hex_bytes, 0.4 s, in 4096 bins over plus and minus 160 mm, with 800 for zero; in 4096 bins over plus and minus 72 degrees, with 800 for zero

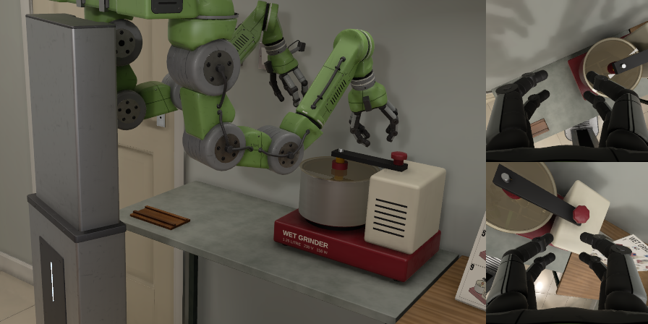R 353 418 1606, 36 90 25, 93 -31 -21, 40, tips 18 -28 147, 18 28 146, -18 28 147, -18 -28 147. L 158 384 1883, 37 91 21, 49 0 -87, 58, tips 19 37 146, 18 -38 147, -18 -37 147, -18 37 147. Base. Camera 784, 1 30 95, 100 -3 0

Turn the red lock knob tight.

7F77F37EA8038027F9AE6800800800800800800800800800800800800803800804800800800897800800800800800800800800800800800800800800800
